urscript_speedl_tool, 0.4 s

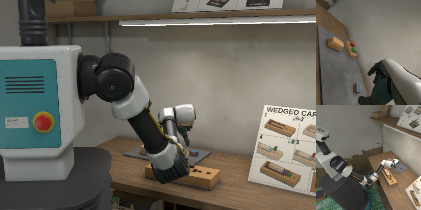R 103 460 1495, 25 88 40, -25 -34 91, 39, tips 15 10 124, 15 83 126, 6 44 74, -10 40 66, -22 39 59. Base. Camera 1374, 0 21 98, 100 2 0

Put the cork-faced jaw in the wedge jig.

speedl(in_tool([-0.031, 0.055, 0.065, 0.22, -0.31, -0.55]), a=5)
rq_move(153)
set_thumb([0.000, 0.000, 0.000])
set_index([0.000, 0.000, 0.000])
set_middle([0.000, 0.000, 0.000])
set_ring([0.000, 0.000, 0.000])
set_little([0.000, 0.000, 0.000])
set_base([0.000, 0.000, 0.000])
